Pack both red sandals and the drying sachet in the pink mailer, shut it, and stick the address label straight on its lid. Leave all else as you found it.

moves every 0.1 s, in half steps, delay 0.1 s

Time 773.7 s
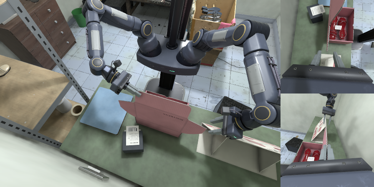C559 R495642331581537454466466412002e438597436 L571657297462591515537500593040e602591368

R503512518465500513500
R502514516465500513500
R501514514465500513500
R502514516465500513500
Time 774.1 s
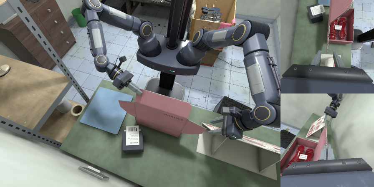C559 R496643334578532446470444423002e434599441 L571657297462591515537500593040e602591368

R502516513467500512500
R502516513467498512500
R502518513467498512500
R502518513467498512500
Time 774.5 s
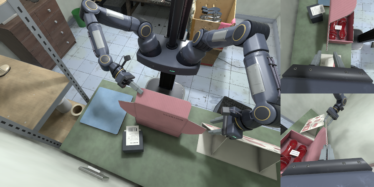C559 R497646337575526439476425439002e428606445 L571657297462591515537500593040e602591368

R501518512467498512500
R500518510467498512500
R500520510467498512500
R500520510467498512500
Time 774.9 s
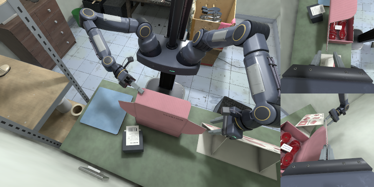C559 R498649338573518434484411457002e421618448 L571657297462591515537500593040e602591368

R500520507467498512500
R499520506467498512500
R499520506467498512500
R499520506467498512500
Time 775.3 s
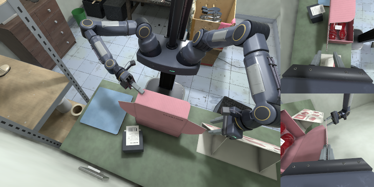C559 R498652339572509431492402479002e417635449 L571657297462591515537500593040e602591368

R499520506467498512500
R498520504465498513500
R498520501468500514500
R498520501466500515500
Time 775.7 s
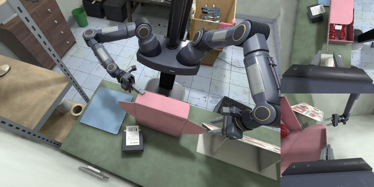C559 R498656340572499430501400503002e416652450 L571657297462591515537500593040e602591368

R498520501465500513500
R497520500467500512500
R497518500469500512500
R497516500475500510500
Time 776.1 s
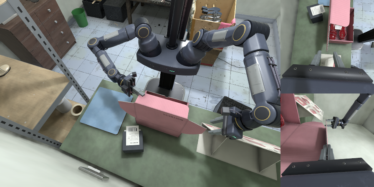C559 R498659339572489432510404527002e418669450 L571657297462591515537500593040e602591368

R497512500483500507500
hold
R500504503497502502500
hold
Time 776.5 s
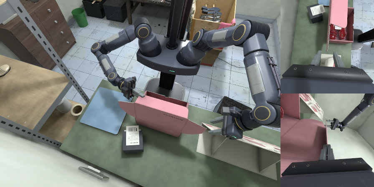C559 R498661339573483434515409539002e421676450 L571657297462591515537500593040e602591368

hold
hold
R500498503510500497510
R501492504520502493506
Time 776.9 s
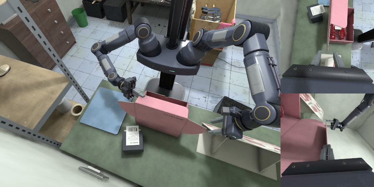C559 R498661339573483434515410540002e421676450 L571657297462591515537500593040e602591368

R502488506527502490500
R500484507533502488540
R499482508537500486540
R494480512537500486538
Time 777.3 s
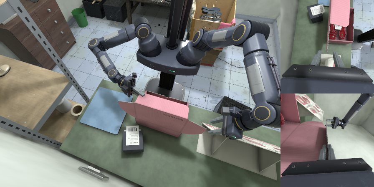C559 R498659339572490431509403523012e418666450 L571657297462591515537500593040e602591368

R489480513537500486500
R486480515537500486500
R483478517537500486500
R477476519537500486500
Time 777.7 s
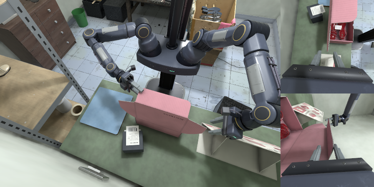C559 R497655341572501430499400497042e415648452 L571657297462591515537500593040e602591368

R472472523537500486500
R466472525537500486500
R462472525537500486500
R462472523535500487490e527414510
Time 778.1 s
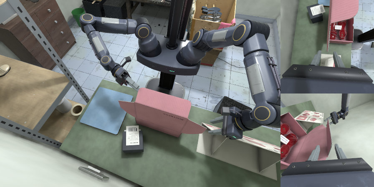C559 R492649345572513432489405471050e417626457 L571657297462591515537500593040e602591368

R466480518536502491500e533420498
R468490511536504496500
R473502500536508501500
R474512492536512506500
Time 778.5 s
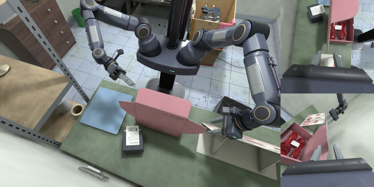C559 R485645348572525436482417447040e424608461 L571657297462591515537500593040e602591368

R475516489536512508500
R475516489534512510500
R473516490535512511500
R474516492537512510500
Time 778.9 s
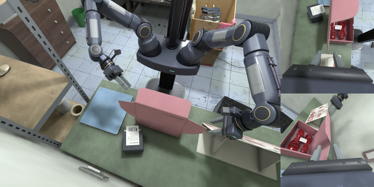C559 R479648345565544439480432430040e434593457 L571657297462591515537500593040e602591368

R475516493537512510500
R475518493537512510500
R474516492535512511500
R474516492534512510500
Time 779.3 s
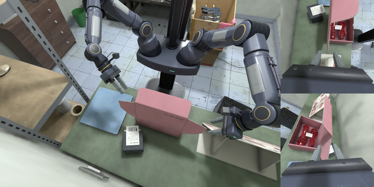C559 R474651343557564448478451416040e443586450 L571657297462591515537500593040e602591368

R475516493536514508500
R474518494537514510500
R475516493537512510500
R476514495536512508500
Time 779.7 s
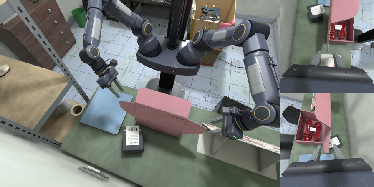C559 R469654341548579462472472408040e448585441 L571657297462591515537500593040e602591368

R476514495534512510500
R478512496531510509500
R483510497525508507500
R487508499518506504500
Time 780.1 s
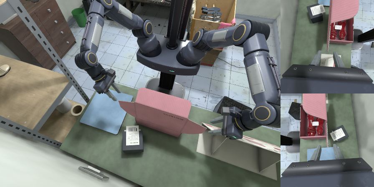C559 R465656339540589479466493406040e451587430 L571657297462591515537500593040e602591368

R492504503510504503500
hold
hold
hold
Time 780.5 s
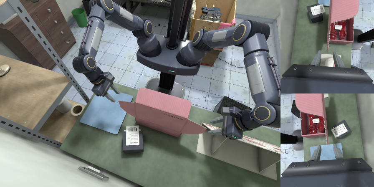C559 R463657338538592486463501407040e453589426 L571657297462591515537500593040e602591368

R507518500497498500500 L493516508
R515534497 L487532509
R518544497 L485544511498498501500
R518542497 L485544511
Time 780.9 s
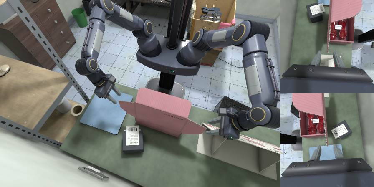C559 R465661337538591485464500407040e452590425 L569661297462591515537500593040e602591368

R518542497498498501500 L485542511497498500500
R518542497e494532468 L483540510
R515540497497498500500 L485538511
R512534499 L488532511
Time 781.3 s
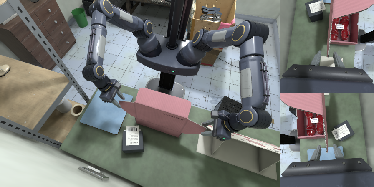C559 R469670336538592485465499406040e452592423 L566670298462591514536501593040e601592368

R508520501 L493518508
R504508502 L496508505
hold
R498500504500500500460 L499500506500498500460
hold
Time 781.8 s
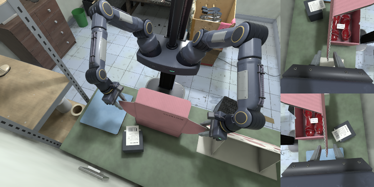C559 R470673335538591485465499406040e451594421 L565673299462591513536501593040e601592367

hold
L500500503
hold
hold
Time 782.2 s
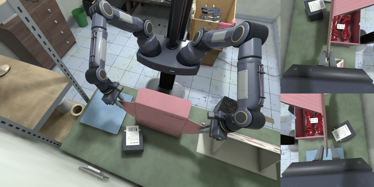C559 R470673335538591485465499406016e451594421 L565673299462591513535501594003e601592367

hold
hold
R501502504498502501500 L499500506
R503502510498510501500 L500500510498490501500
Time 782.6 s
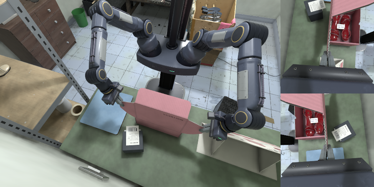C559 R470673335538591485465499406002e452594421 L565673299462591513535501594002e601592367

R505502514498518501500 L502500516498480501500
R509502519500526500500 L503500520500472500500
R511502522500532500500 L502500523500468500500
R514502522500536500500 L500500524500464500500
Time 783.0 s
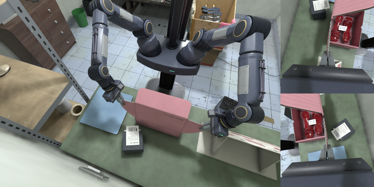C559 R471673337535591479452498412002e452590425 L566673302460591507521502598002e602589371

R514502522500534500500 L499500526500464500500
R515502521500536500500 L499500526500462500500
R517502520500536500500 L496500525500464500500
R519502519500536500500 L496500525500462500500
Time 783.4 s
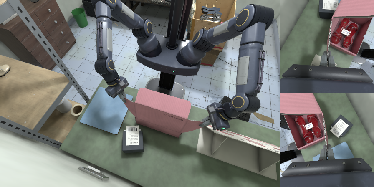C559 R473673341529591470431498427002e456584430 L566673306459591497497502600002e604583378

R520502517500534500500 L494500526502462499500
R521502515500534500500 L493500525502464499500
R521502515500534500500 L492500523500464500500
R522502514500534500500 L490500524500464500500
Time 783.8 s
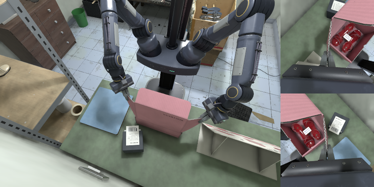C559 R477673344521591464415499447002e462579434 L566673311461591487471501596002e604577385

R522502514500534500500 L490500524500464500500
R523502511500534500500 L489500523500466500500
R523502511500534500500 L486500522500464500500
R524502510500534500500e561490478 L485500521502464499500
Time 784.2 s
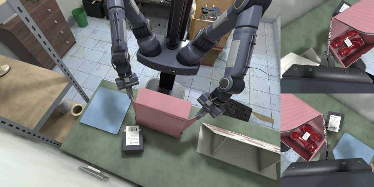C559 R481673346511591459405499470002e470574436 L564674315465591477448501585002e602574391

R523502508500534500500e573490474 L485500521500464500500
R525504507502536499500e592492470 L485500521500464500500
R525504504502534499500e607496467 L484500519500464500500
R525504504503534500500e620504467 L483500517502466499500
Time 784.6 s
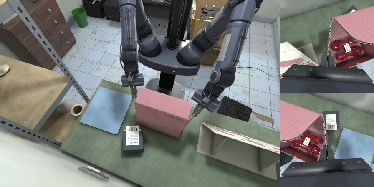C559 R486673347502591458400500495002e484571435 L561674318471591469428501569002e599571396

R524504502503534500500e627512467 L482500516502464499500
R523504501501534502500e630524467 L481502514503464500500
R523504501501534502500e634536467 L479502515500464500500e423502507
R523506501500534500500e636550470 L480504517500464500500e414504511
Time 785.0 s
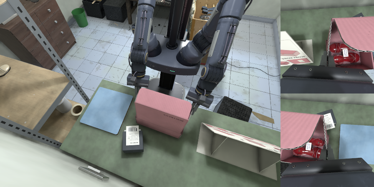C559 R490673346491591459402500520002e509571433 L557674321479591463413500550002e591569401

R524508502496532501500e636560475 L481506519497466502500e415506515
R522516514486522505500e604548493 L492514526486478508500e448504513
R522524526474512509500e563528508 L502522533475488510500
R518530534470502510500e511502509 L508528539471494511500
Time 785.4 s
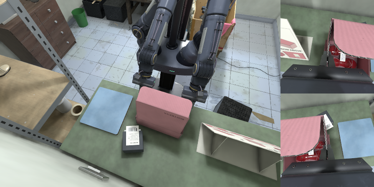C559 R494675347481587454408500539002e535579434 L555675325484587453405499532002e578568407

R513536535468500511500 L510532537471498511500
R509540533469500512500 L512534533470500510500e562518432
R506540532474502512500 L511532529471500508500e550528419
R505540531473502510500e418510421 L510534527470500510500e522540407
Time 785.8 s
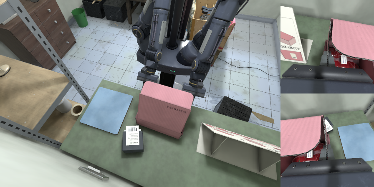C559 R497681354473571435408501539002e526574437 L557682331478572434405498530002e589568402

R507544530473500510500e456536406 L509538526470500510500e489554394
R506548525471500511500e458560385 L508540524468498511500e468576378
R506550522471500511500e437586363 L506542522468498511500e459600366
R505550521470502510500e418612354 L504542519468500511500e465622367
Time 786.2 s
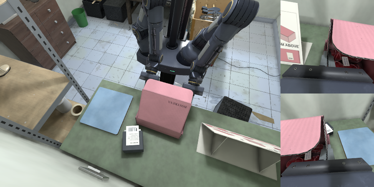C559 R499688358468552421408502538002e514578421 L559689336472553420405497531002e590578382

R505548516471502508500e421630367 L505540516470500510500e478634382
R503542515478502506500e436622398 L503534515476500508500e490622411
R503532510484500505530e455594434 L503524510482498506530e498592442
R501522509e471556467 L501514509490500503500
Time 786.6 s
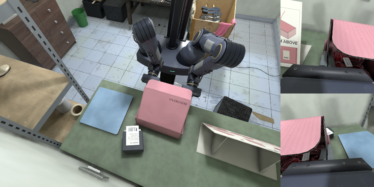C559 R500695361465532412408502538002e502601396 L560696338469534411405496532002e585605358

hold
hold
hold
R500504503
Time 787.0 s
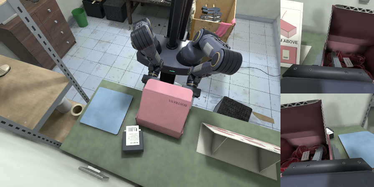C559 R500697362464531412408503538032e499608391 L560697339468531410405496532032e584612354

hold
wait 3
R501504504 L499502506
L499502508
hold
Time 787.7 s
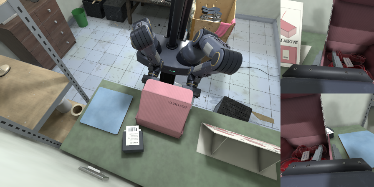C559 R500697362464531412408503538032e499608391 L560697339468531410405496532032e584612354

hold
hold
R499504518508500497500e467496502 L499504513508498497500e522482506
R498504531515500494468e443492507 L499506523515498494500e539470513
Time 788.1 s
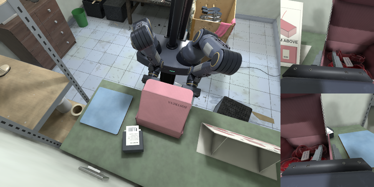C559 R500697362465531412408503538032e499608391 L560697340468531411405496532032e584612354

R494502529521494495500e423482517 L501506529521500492500e547462520
R490502520520488497500e411472528 L500502530520500490518e543460521
R484498512524480500500e391462545 L495490531511498482500e525458524
R480496507526474501500e391448565 L490476530503498473500e497458527
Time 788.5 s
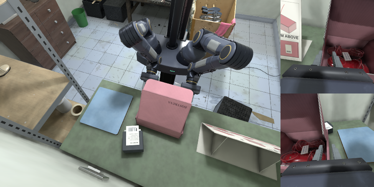C559 R499698366470545416406500534022e486605394 L560698344472545415405498530032e592606356

R477492502527470503500 L485464531498498467500e468450534
R476492505527470503500 L485456531494496465500
R476492505527470503500 L484454532492496461500
R476492505526472501500 L485454531492494461500
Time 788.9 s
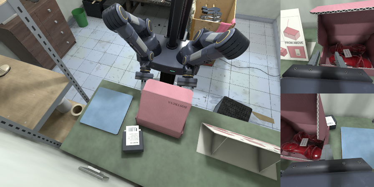C559 R494696367486560421401494513000e469593409 L558690350485548414407521529050e586597363

R476492505527472503500 L485452531492494461500e456446562
R479494505527470503500 L487452529492494461500e461448565
R477492502527468500500 L486450532492494459500e468456561
R476494498524468500500 L486452532493494460500
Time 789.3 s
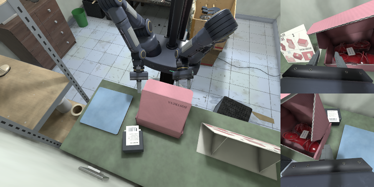C559 R490694367499574432401491491000e464581428 L555679355500545410415548524050e574586376

R479496491522466499500 L485452533493494460500
R479498485519464499500 L484450532493494460500
R479500478516462495500 L481450529493496460500
R480500473512462496500 L478450528493498460500
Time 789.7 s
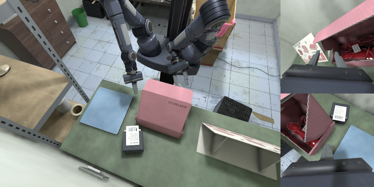C559 R485693364515582445406494466000e462578437 L552669361515538409431570518050e569580386

R482502466508460494500 L474450526498502460500
R486504461504462492500 L471450521501506460500
R487506455500462490500 L465452516503510463500
R489508451497462490500 L458454511506514464500
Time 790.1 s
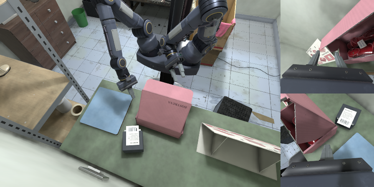C559 R482693356532584456419501442000e454583435 L547658365522531408454587518050e568576393

R491510447493462488500 L455462503511518467500
R493510443491462487500 L453468497514524472500
R492512441489464485500e452592448 L451476491518526477500
R494510440489466485500e462596444 L452480488520528483500
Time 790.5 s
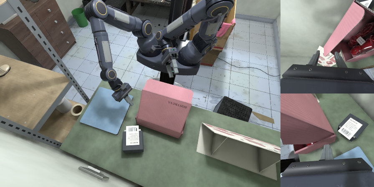C559 R480695344550579464438503422000e444596428 L537651365516535408477592531050e573573396

R492512439489466485500 L449486485522528486500
R495510439489464485500 L450490482526530488500
R495510442489466485500 L453496480527530490500
R498512447489468485500 L456498480528528494500
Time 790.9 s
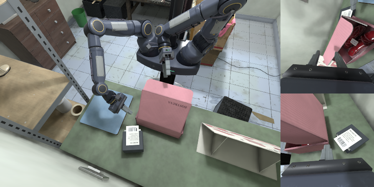C559 R478697331565571474460503408000e438613419 L527648361503549413494587549050e583571396

R508520460492474489500 L454500481528528494500
R523528471494480492500 L454498481528528494500
R535534484496490495500 L454498481528528494500
R542536494 L455498483528528494500
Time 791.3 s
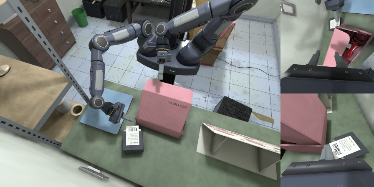C559 R481701322574565482476501403000e441628408 L519648357490566425509576565050e592571395

R544536500 L458498486527528493500
R543534501 L461498487525526494500
R533526508 L469498488521520495500
R521516512 L477500492515514497500
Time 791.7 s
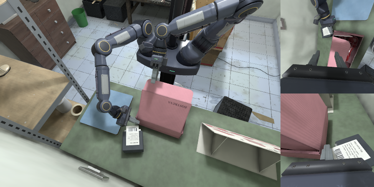C559 R490708322575564482477501403000e443633404 L510647353481579441525562575050e596572392

R508506511
R503502508 L494502502503504500500
hold
L500500503500500500500
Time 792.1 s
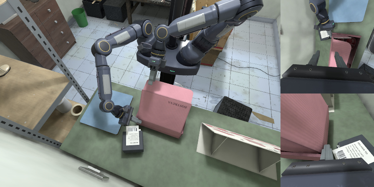C559 R492710323575564482476500403000e443633404 L508647352479582447530557576050e596574389

hold
L499504506
L499522506
L500544507
L500556510
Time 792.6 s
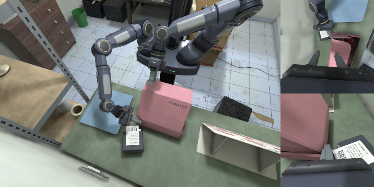C559 R492710323575564482476500403000e443633404 L509649352479582446529557576050e595574389

L501556514
L504554522
L507550527
L510550530
